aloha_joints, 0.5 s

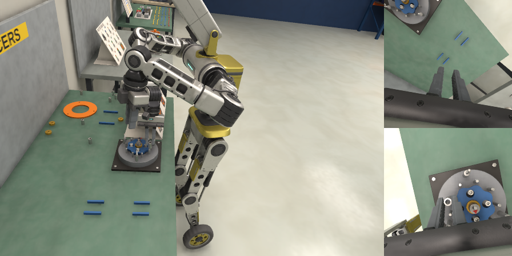R joints 108 -14 -119 94 -84 39 30, 325 183 108, 8 33 -94, 97 -24 0, 15. L joints 121 67 -95 94 -81 107 -139, 431 383 352, 12 3 -99, -24 97 0, 18. Torso joints 474. Base. Camera 511 1076 824, -32 -76 -56, -94 31 12
[2.111, 1.172, -1.661, 1.641, -1.410, 1.871, -2.422, 0.16, 1.878, -0.249, -2.072, 1.634, -1.461, 0.683, 0.525, 0.14, 0.474, 0.000, 0.000, 0.000]

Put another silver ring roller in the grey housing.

[2.111, 1.172, -1.661, 1.641, -1.410, 1.871, -2.422, 0.16, 1.808, -0.243, -2.065, 1.613, -1.533, 0.709, 0.538, 0.00, 0.474, 0.000, 0.000, 0.000]
